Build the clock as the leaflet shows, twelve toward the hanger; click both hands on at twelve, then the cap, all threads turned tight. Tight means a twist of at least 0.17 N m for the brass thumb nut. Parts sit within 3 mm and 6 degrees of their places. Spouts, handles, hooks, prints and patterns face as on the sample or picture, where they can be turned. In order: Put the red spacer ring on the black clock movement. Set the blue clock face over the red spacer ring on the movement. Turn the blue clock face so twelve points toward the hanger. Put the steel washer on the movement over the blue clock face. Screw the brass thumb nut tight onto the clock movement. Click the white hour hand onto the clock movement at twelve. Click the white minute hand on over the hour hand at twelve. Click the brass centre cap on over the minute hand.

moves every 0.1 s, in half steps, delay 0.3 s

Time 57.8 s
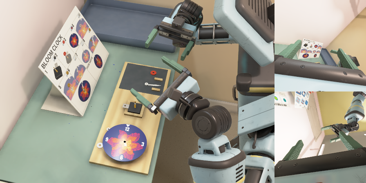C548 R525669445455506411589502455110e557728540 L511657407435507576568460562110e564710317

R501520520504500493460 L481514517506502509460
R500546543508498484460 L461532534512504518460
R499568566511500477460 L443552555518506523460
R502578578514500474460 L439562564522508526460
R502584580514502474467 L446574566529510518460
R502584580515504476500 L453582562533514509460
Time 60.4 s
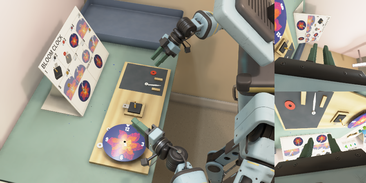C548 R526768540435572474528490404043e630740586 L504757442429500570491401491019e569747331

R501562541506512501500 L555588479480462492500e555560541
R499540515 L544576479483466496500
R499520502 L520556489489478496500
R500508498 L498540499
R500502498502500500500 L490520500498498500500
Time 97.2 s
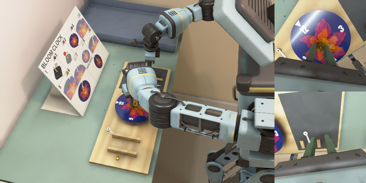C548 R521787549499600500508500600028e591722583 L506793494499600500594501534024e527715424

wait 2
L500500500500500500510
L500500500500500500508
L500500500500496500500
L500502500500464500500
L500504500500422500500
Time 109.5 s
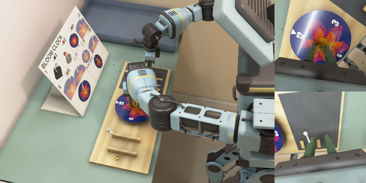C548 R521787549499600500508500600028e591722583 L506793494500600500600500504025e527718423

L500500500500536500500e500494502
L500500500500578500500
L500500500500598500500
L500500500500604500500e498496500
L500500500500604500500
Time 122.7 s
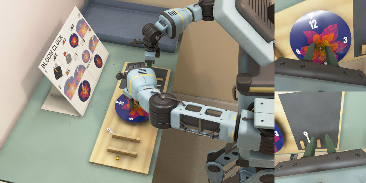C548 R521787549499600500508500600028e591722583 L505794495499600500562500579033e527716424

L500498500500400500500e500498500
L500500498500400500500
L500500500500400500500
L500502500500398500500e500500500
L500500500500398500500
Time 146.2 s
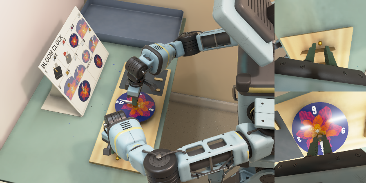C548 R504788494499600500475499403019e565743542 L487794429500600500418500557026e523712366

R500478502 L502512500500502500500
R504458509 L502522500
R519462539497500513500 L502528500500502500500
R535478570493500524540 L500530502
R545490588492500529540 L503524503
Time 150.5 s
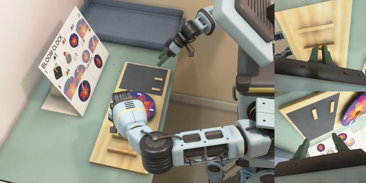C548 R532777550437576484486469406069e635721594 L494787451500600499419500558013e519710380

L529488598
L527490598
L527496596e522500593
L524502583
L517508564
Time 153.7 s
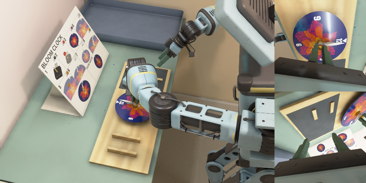C548 R533777550437576484486469406069e635721594 L506788495500600500418500557013e527715423

hold
hold
hold
hold
L500500500
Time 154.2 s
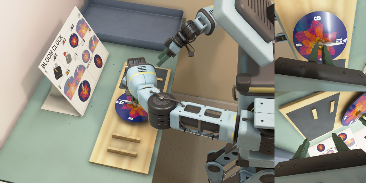C548 R532776550437576484486469406069e635721594 L506788495500600500418500557013e526715423

L500502500500500500510
L500502500500500500508
hold
hold
L501498498
L501478496
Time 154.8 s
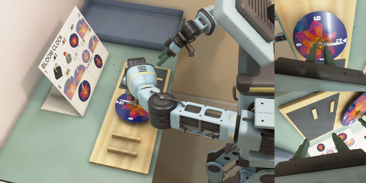C548 R532776550437576484486469406069e635721594 L506788495500600500418500557021e526715423

L502458489500500502500e485468479
L504460466508500506500
L509474442515500511500
L509478426518500514540
L512480413521500518540
L515480406523500519540
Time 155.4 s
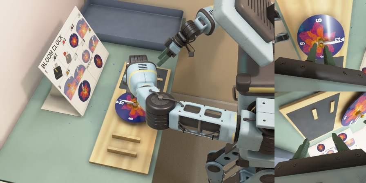C548 R532777550437576484486469406069e635721594 L506781491497600502418497557021e523710416

L518480403523500519533e504484361
L519480407523500517500e517486371
L517482422518500514500
L511488444512500509500
L506496472507500504500
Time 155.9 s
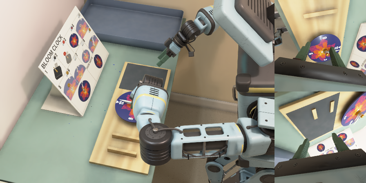C548 R532776550437576484486469406069e635721594 L510775467480596522420471553065e519705380

hold
hold
hold
hold
hold
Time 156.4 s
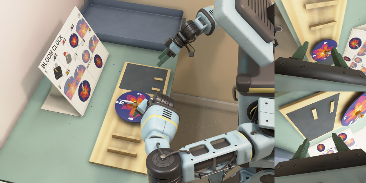C548 R532776550437576484486469406069e635721594 L512772455472590532423459549069e523704362

hold
hold
hold
hold
hold
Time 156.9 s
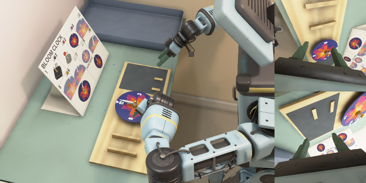C548 R532776550437576484486469406069e635721594 L512772455473591532423459549069e523704362

hold
hold
hold
hold
hold
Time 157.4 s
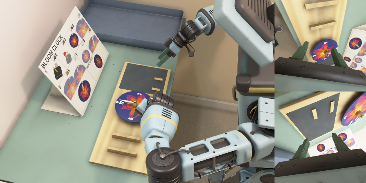C548 R532776550437576484486469406069e635721594 L512772455473591532423459549069e523704362

done
